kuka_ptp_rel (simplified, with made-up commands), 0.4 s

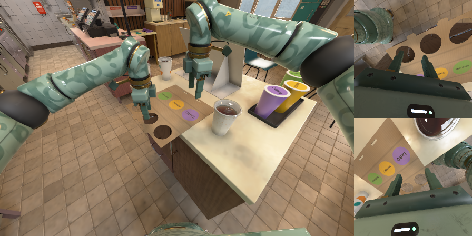R joints 109 20 -88 78 -123 124 94, 524 -97 189, 0 0 -100, -98 -20 0, 60. L joints 91 22 -76 88 -141 129 107, 502 92 110, 0 0 -100, 100 -2 0, 48. Torso joints 362. Base. Camera 139 -5 433, 70 -5 -71, -6 -100 0

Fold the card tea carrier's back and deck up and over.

R: PTP_REL {A1 -0.68, A2 -0.14, A3 0.50, A4 -0.15, A5 -0.81, A6 0.10, A7 4.66}
L: PTP_REL {A1 -2.88, A2 -3.19, A3 -0.77, A4 -5.79, A5 -1.02, A6 -3.81, A7 29.92}
SET_torso({t1 1.5})
